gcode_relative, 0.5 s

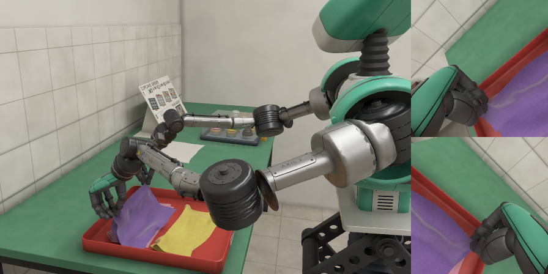R 646 -88 93, -4 1 -100, 99 13 -4, 0, tips 16 31 123, 21 44 123, 5 43 124, -13 47 122, -28 49 109. L 645 114 92, -5 -2 -100, -99 11 5, 0, tips 15 -35 123, 21 -47 124, 4 -44 124, -13 -47 121, -28 -49 109. Base. Camera 190 903 585, 24 -92 -30, -97 -25 2

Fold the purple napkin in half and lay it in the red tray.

T1 G91 G1 X-1.0 Y-0.2 Z17.5 A-0.1 B1.1 C-0.1 S0.0
T2 G91 G1 X-1.1 Y-0.5 Z17.0 A-0.3 B1.2 C0.0 S0.0
